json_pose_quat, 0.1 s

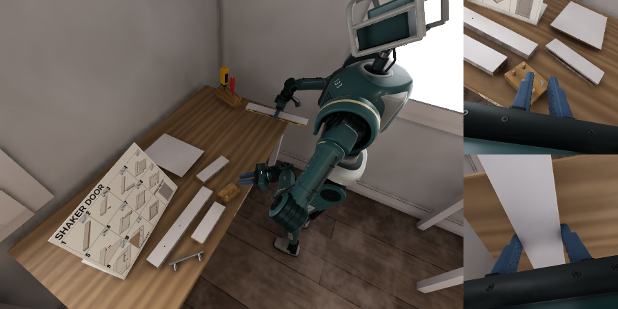R 386 -230 878, 21 2 -98, -10 99 0, 57. L 332 325 905, 82 30 -49, 35 -94 0, 22. Base. Camera 106 840 1719, 31 -58 -75, -87 -50 2
{"right": {"position": [0.386, -0.230, 0.878], "rotation": [0.106, -0.050, 0.993, 0.004], "gripper": 0.057}, "left": {"position": [0.332, 0.325, 0.905], "rotation": [0.087, -0.851, -0.153, -0.495], "gripper": 0.022}, "base": [0.000, 0.000, 0.000]}

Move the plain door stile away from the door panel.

{"right": {"position": [0.389, -0.165, 0.871], "rotation": [0.106, -0.033, 0.994, 0.002], "gripper": 0.047}, "left": {"position": [0.332, 0.326, 0.903], "gripper": 0.017}}
